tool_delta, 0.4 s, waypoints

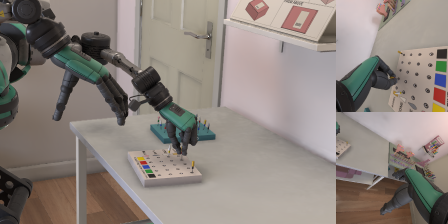R -134 320 995, 0 100 0, 100 0 7, 96, tips 15 -12 123, 21 106 124, 4 106 125, -13 107 122, -28 104 102. L 65 562 1460, 13 98 17, -88 3 48, 0, tips 15 -36 125, 16 -52 126, 6 -44 73, -10 -40 65, -21 -40 58. Camera 614, 1 30 96, 100 -4 0

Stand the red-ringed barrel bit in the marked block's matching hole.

R500500500 L501500506t500496499i500498499m500500500r500500500l500500500
